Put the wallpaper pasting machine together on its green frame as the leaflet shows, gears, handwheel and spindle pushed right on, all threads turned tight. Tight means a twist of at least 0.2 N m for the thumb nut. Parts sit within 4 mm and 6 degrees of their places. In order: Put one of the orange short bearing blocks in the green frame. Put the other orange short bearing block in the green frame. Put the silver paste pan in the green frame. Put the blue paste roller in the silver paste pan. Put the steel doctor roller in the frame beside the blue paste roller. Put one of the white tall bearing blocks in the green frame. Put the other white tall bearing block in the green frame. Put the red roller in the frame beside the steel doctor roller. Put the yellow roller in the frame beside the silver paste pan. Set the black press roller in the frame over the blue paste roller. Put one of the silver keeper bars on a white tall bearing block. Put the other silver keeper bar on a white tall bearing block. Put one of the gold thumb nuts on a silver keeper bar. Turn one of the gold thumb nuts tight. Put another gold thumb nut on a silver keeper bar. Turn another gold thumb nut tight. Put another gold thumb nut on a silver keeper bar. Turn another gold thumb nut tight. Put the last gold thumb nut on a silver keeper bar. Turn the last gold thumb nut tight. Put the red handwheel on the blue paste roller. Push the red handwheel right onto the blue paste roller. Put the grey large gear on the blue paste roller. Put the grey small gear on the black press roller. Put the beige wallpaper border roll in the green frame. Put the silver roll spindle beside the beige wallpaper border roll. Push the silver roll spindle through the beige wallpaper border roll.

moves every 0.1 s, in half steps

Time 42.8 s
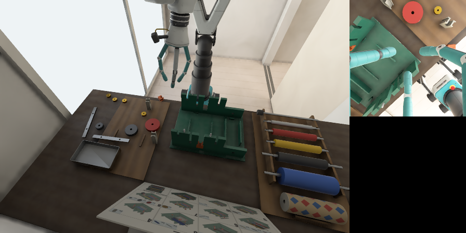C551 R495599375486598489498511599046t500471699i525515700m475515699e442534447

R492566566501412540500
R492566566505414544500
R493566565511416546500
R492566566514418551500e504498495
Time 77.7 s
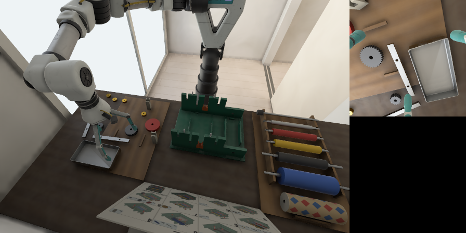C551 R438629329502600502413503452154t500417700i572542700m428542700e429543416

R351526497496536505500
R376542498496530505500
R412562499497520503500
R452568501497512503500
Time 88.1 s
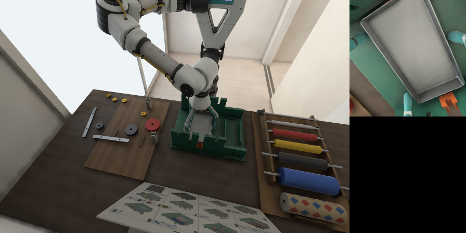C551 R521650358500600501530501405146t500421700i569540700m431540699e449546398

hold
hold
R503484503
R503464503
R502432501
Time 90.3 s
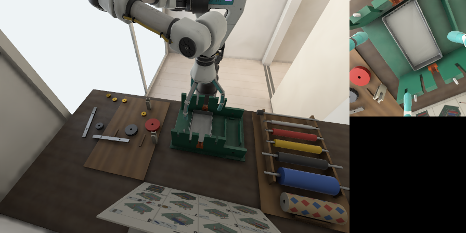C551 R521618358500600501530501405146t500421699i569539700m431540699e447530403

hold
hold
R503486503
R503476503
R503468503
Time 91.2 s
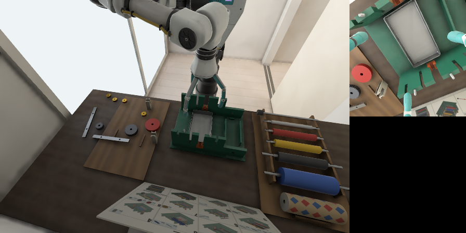C551 R521613358500600501530501405146t500421699i569539700m431540699e447528404

hold
hold
B500503500
B500511500
B499524500
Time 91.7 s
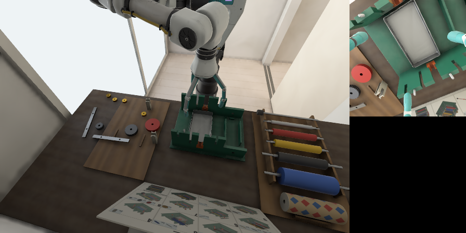C551 R522613357500600501530501405146t500421699i569539700m431540699e449528403

R510498501499500502500 B499538500
B499549501
B498557501
B498562501
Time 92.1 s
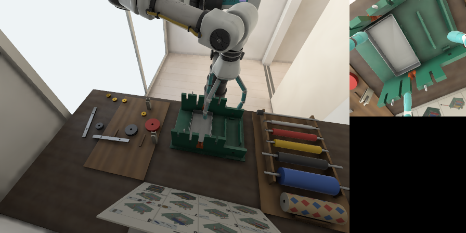C551 R542613353500600500530501405146t500421699i569539700m431540699e469528398

B498565501
B498564501
B498561500
B498555500
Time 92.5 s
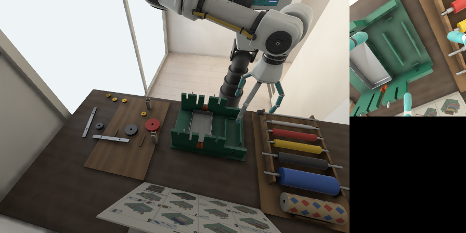C551 R566613348499600500531501405146t500421699i569539700m431540699e495528394

B499548501
B499538501
B499526500
B499513500
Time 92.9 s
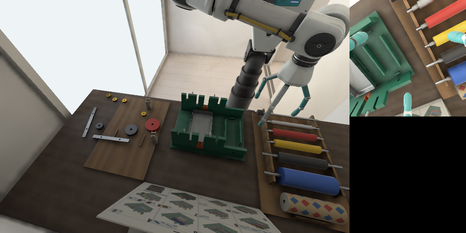C551 R586613344499600500531501405146t500421699i569539700m431540699e510528391

hold
hold
hold
hold
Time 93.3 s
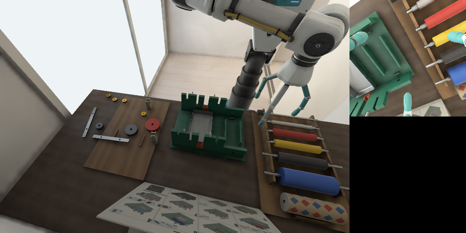C551 R585613345500600500531500405146t500421699i569539700m431540699e510528391

hold
hold
hold
hold
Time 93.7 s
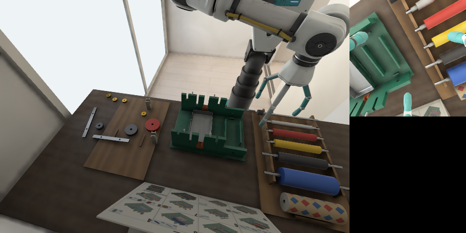C551 R586613345500600500531500405146t500421699i569539700m431540699e512528391

hold
R510504485500504500500t500501500i500501499m501499500
R520510464500510500500t500507500i495498499m506497500
R533520433500520500500t500512500i491495500m511494500
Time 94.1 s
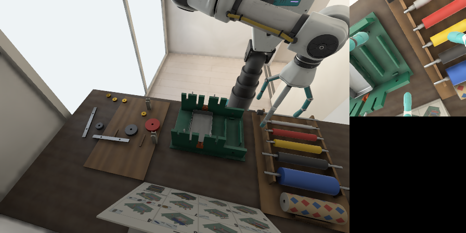C551 R587613343500600500529501404142t500424699i567539699m433539699e513529389

R544526407500526500500t500512500i489494500m511494500
R553534388499532502500t500512500i489493500m511494500
R559538374497536500500t500505500i490494500m505497500
R561540368497538500500t500505500i495497500m505497500
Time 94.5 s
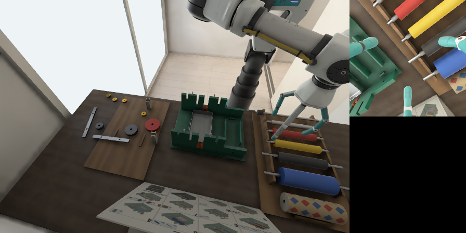C551 R594618326499600501513501401111t500439699i553531699m446531699e526533380

R562540364497538500500t500504500i496498500m504497500e623548444
R562540364497538500500t500515499i483490499m518489499e637550448
R561540366496538499500t500504500i495497500m505497500
R556540377494536500500t500497500i504502500m496502500
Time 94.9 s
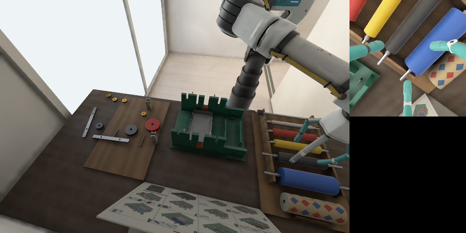C551 R604625304500600502491502400084t500450699i541523699m459523699e548542371

R549542395494530500500
R534542432496520502500
R520542464m499501500
R505530488
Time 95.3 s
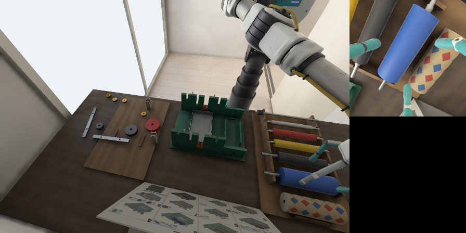C551 R611633290500600501478501403102t500443699i550529699m450528699e568552368

R501516498497502500500
hold
hold
hold
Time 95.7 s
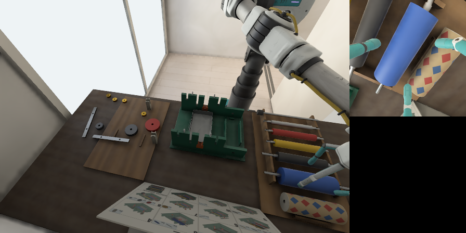C551 R610635289500600500477500403102t500443699i550529699m450529699e568553368

hold
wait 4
R502514504
R502532504
R502548504
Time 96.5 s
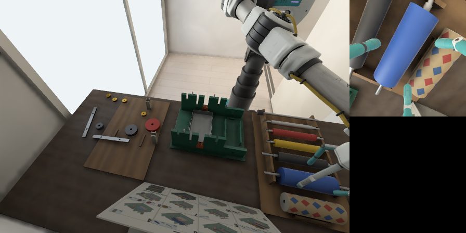C551 R610637289500600500477500403102t500443699i550529699m450529699e568554368

R503552503
R503548503
R502542501
R500528503
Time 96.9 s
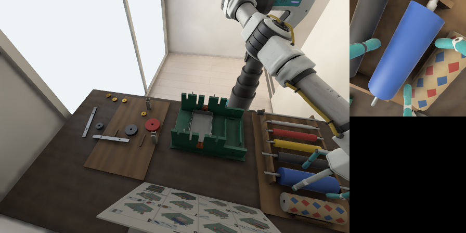C551 R611645289500600500477500403102t500443699i550529699m450529699e570559368

hold
hold
hold
hold
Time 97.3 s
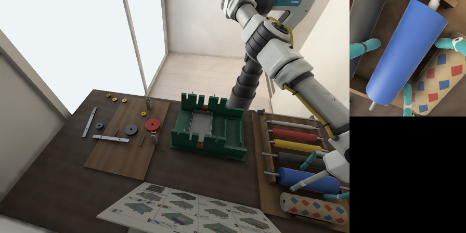C551 R611647289500600500477500403102t500443699i550529699m450529699e570560368

Rt500518500i489494500m511494500
hold
Rt500516500
Rt500515499i496497500m504497500
Rt500516499i494495500m506495500
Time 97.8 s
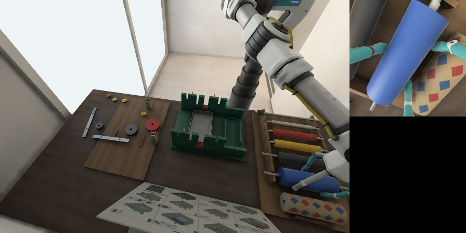C551 R611647290500600500477500403080t500457700i541525699m459525699e570560368

Ri492492500m508492500
Ri491490500m510490500
Ri490487499m511487499
Ri490486499m510486499
Ri491485498m510485497
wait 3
R502478504
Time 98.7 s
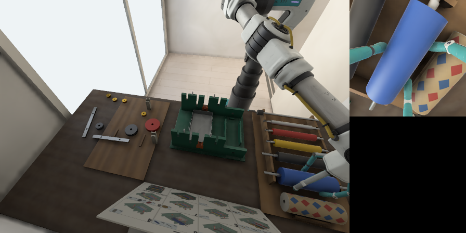C551 R610647289500600500477500403076t500455701i539522700m462522700e570560368

R502456504
R502430504
R499408504
R495386512
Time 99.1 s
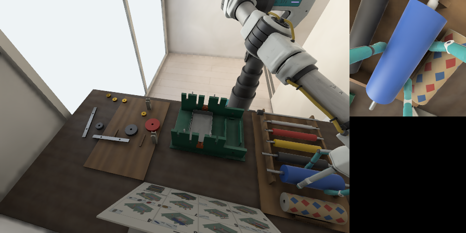C551 R610641289500600500477500403076t500455701i539521700m462522700e568555368

R487372515
R477362525500506500500
R462366536500512500500
R439392554501526498500
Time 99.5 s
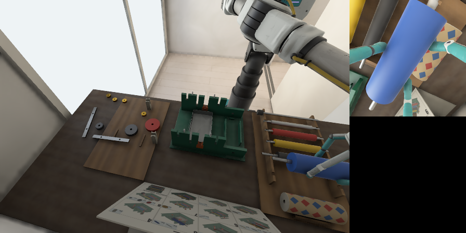C551 R608622291500600499476499403076t500455701i539521700m462522700e560542369

R418422570501540498500
R395454587501554498500e352442545
R382474597500564497500
R374488606500570497500
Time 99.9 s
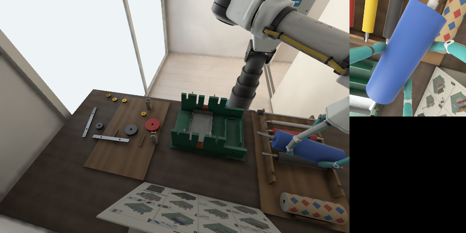C551 R592610304500600498450499413076t500455701i539521700m462522700e536532376

R373494608501574498500
R373496608501574498500
R374494606501574498500
R374494606501574498500e377488603
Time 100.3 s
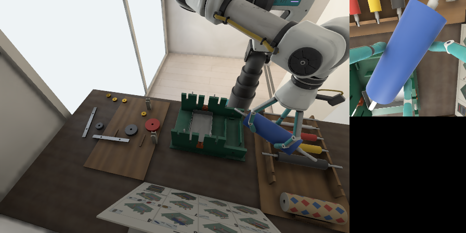C551 R573610318501600497423499436076t500455701i539521700m462522700e512528390

R374494606501574498500e386488611
R373494605501574498500e394492617
R373494605500574500500e400502622
R374494606500574500500e405508632
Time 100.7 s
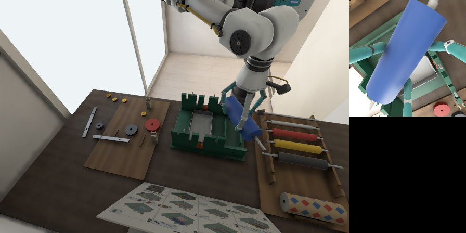C551 R549610337500600496402499478076t500455701i539521700m462522700e494526409

R376496604500572500500e416516631
R389512595501564498500e428530620
R407532579501552498500e442534603
R439558554501532498500
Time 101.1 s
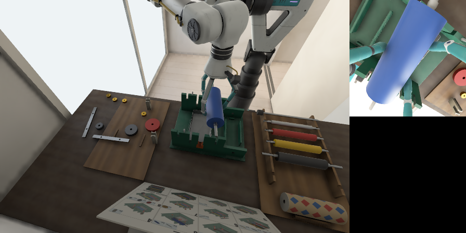C551 R530612353500600496401500515076t500455701i539521700m462522700e481529429

R467572530
R490578512
R499580507502502501500
R503578503
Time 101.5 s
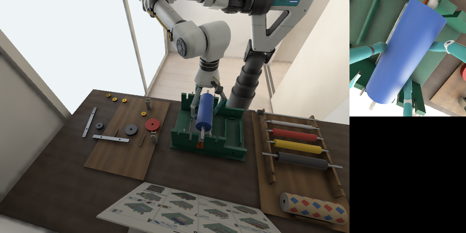C551 R525625356499600496402500522076t500455701i539521700m462522700e478535432

R503576503
R503568503e500526487
R503556503e499522492
R503534503e498510499
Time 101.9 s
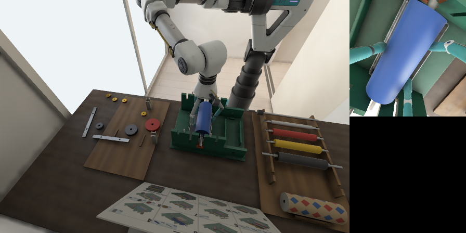C551 R525638356499600497403500522076t500455701i539521700m462522700e479539430

R503516503
hold
hold
hold
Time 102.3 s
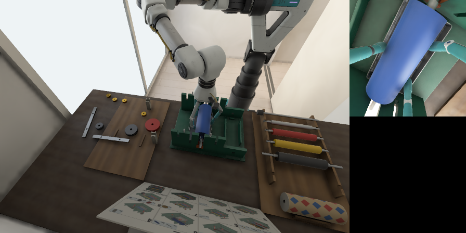C551 R525640356499600496403500522076t500455701i539521700m462522700e479539429

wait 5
R503494500498500499500
R501496498
R500500500
R502504501
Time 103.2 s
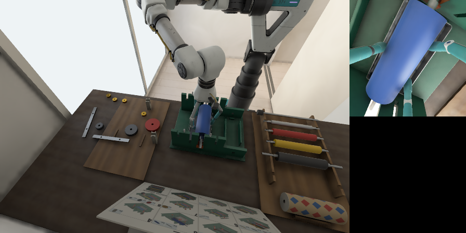C551 R525641356500600496402501522076t500455701i539521700m462522700e479540429

R502504501
R503502503
R503500503
R503498505
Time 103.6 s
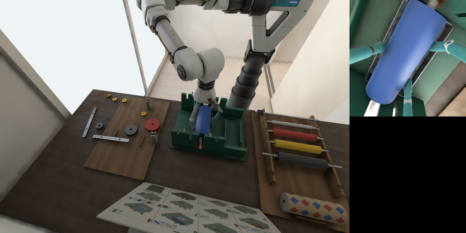C551 R525642356500600496402501522076t500455701i539521700m462522700e479540429

hold
R503498505
R503500503
R503502503
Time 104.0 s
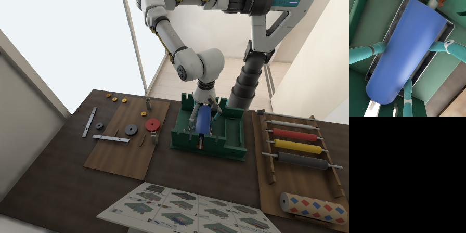C551 R525643356500600496403501522076t500455701i539521700m462522700e479541429

R503504500503500500500
R503504500
R503502500506500500500
R503500500
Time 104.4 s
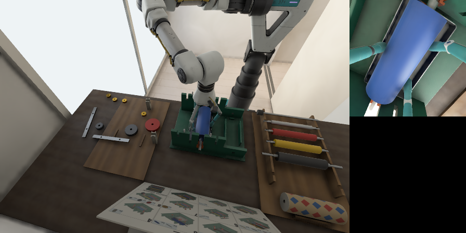C551 R525645356500600498403500522076t500455701i539521700m462522700e479541428

hold
R503496500501500498500
R502494501
hold
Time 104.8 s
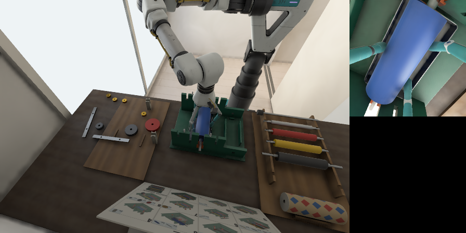C551 R525645356500600499403500522076t500455701i539521700m462522700e479541427

hold
R503496503t500513499i500501500m499500500
Rt500504500
Rt500499500i500499500
Rt500497500i501498500m500498500
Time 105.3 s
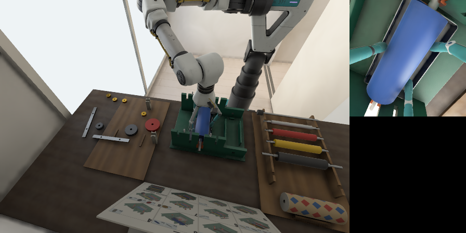C551 R525645356500600499403501522079t500454701i540524700m461524700e479541427

Rt500497500i502499500m499499500
Rt500497500i502500500m498500500
Rt500495500i505501500m494502500
Rt500495499i507502499m492503500
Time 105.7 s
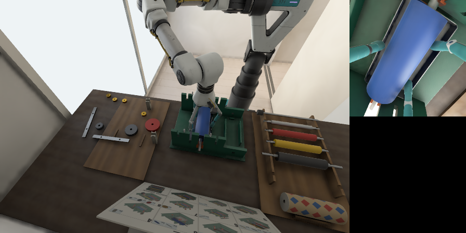C551 R525645356501600499403501522088t500449701i543525700m457525700e479541427

Rt500497499i506503499
R502498501i502501500m498501500
Ri499500500
Rm501499500
R502494501
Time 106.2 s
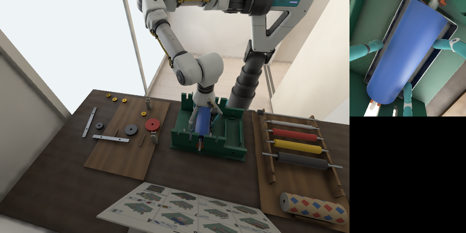C551 R525645356501600499403501522094t500447700i546526700m454527700e479541427

R502480501
R502462501
R504440501
R503426503
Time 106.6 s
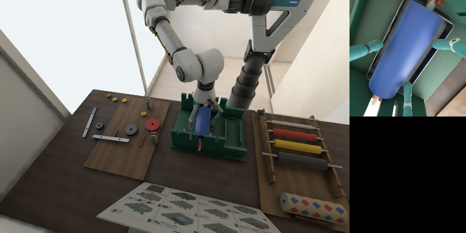C551 R525641356501600499403501522093t500447700i546526700m454526700e479540428

R504428501
R503440503e501476511
R503464503502500501500e500484506
R502480501
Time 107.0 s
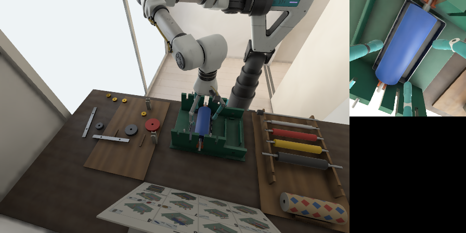C551 R525631356500600499403501522093t500447700i546526700m454526700e479536430

hold
hold
hold
hold
R512480502500502500500t500505500i495498500m505497500
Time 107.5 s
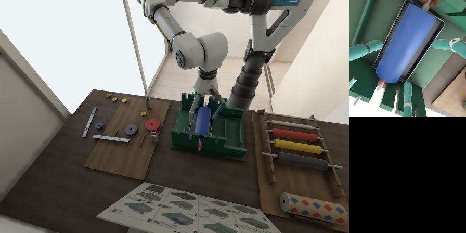C551 R525630356500600499403500522093t500447700i546526700m454526700e479536430

R528466500500508500500t500510500i490495500m510495500
R565462500500526500500t500512500i490494500m510494500
R605472499500544500500t500512500i490494500m510494500
R640484498500562500500t500512500i490494500m510494500e548466421
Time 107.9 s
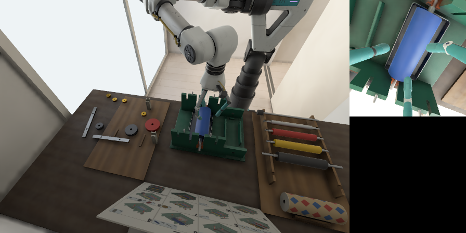C551 R533625356500600499406500533067t500461700i535520700m466520700e481533426

R662492497500572500500t500509498i489494498m511494498e561464405
R672496498500578500500t500502500i499499500m501499500e578460395
R674496498500580500500t500503500i498499500m503499500e587466393
R675498500500580500500t500500501i501500501m499501501e600466393
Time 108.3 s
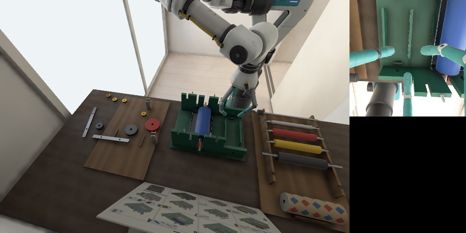C551 R559625355499600499427500568051t500468700i528516699m473516699e494526409

R674498498500580500500e610468397
R675498500500580497500t500499500m499500500e618474403
R674498498500582497500e628476409
R673498499500582497500
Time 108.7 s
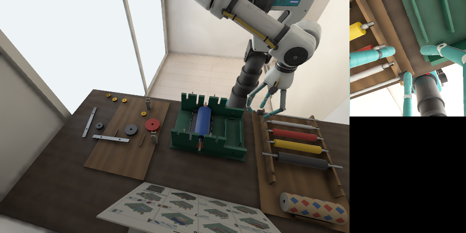C551 R583625355499600500458500591050t500469700i527515700m473516700e513521392

R673500499498582499500
R673502499498580499500
R665510500498574499500
R631542500498556499500
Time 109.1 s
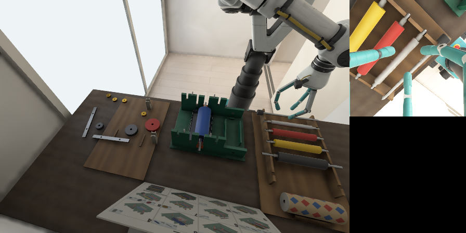C551 R614625354499600500508500600050t500469700i527515700m473515699e537518381

R588574501498534499500e587536461
R547586500498516499500e553540471
R520574501
R507546501
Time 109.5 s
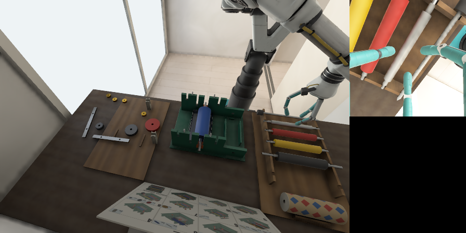C551 R626637354499600500523500597050t500469700i527515700m473515699e550523375

R503522503
hold
R502502501500500500500
hold
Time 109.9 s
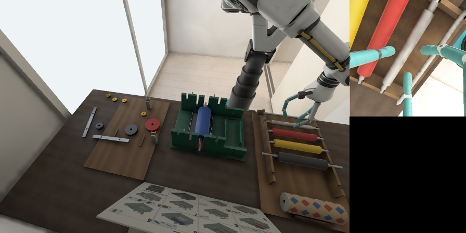C551 R626640354500600500523500597050t500469700i527515700m473515699e550525375

hold
R503512503
R503526503
R503538503
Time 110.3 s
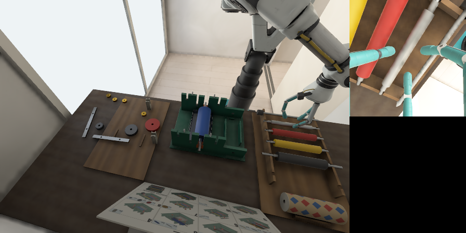C551 R626642354500600500523500597050t500469700i527515700m473515699e551526374

R502538501
R502526501
hold
hold
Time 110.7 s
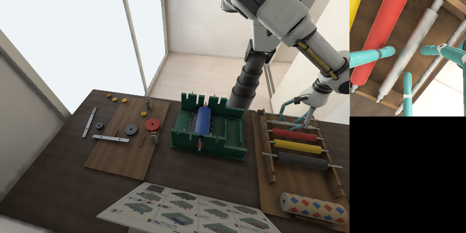C551 R626647354500600500523500597050t500469700i527515700m473515699e552529373

hold
hold
hold
Rt500513500i490495500m511494500
Rt500509502i488494500
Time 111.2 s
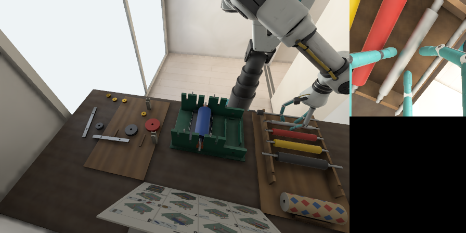C551 R626647354500600500523500597044t500472700i525514700m475514700e552529373

Rt500509501i490495500m509495500
Rt500511500
Rt500512499
Rt500511499m501499500
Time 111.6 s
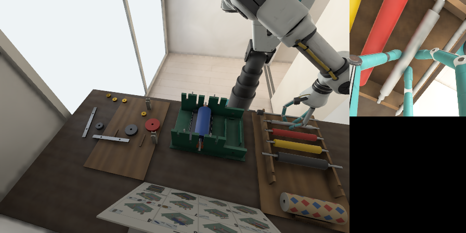C551 R626647354500600500523500597025t500482702i516510700m484510700e552529373

Ri499497499m501497499
Ri499495499m502495499
Ri499494499m502494499
Ri499493499m503493499
